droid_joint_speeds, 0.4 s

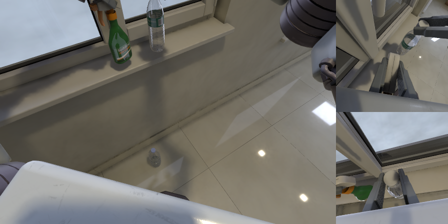R joints 108 -7 -96 52 -40 2 -69, 724 220 1227, 56 60 -56, 73 -68 0, 32. L joints 116 59 -89 97 -71 4 -72, 626 320 1224, 61 -26 -75, -39 -92 0, 24. Torso joints 770. Camera 126 20 1467, 53 13 -84, 23 -97 0

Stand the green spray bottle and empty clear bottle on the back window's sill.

[-0.07, -0.40, -0.10, -0.59, 0.07, 0.18, -0.08, 0.71, -0.09, 0.13, -0.02, -0.14, 0.07, 0.02, -0.25, 0.83, 0.000]
